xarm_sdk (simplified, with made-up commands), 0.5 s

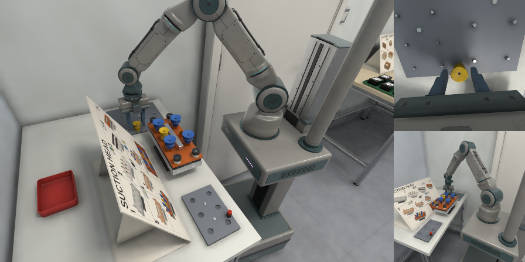R 540 -184 44, 0 0 -100, -99 -17 0, 45. Base. Camera 586 590 621, -30 -72 -63, -94 33 7
arm.set_servo_cartesian([540.0, -184.1, 44.2, 180.0, -0.2, -80.4])
arm.set_gripper_position(350)
base.move(0.0, 0.0, 0.0)

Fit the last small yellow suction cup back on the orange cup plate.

arm.set_servo_cartesian([539.7, -183.5, 36.8, 180.1, -0.3, -80.4])
arm.set_gripper_position(40)
base.move(0.0, 0.1, 0.0)
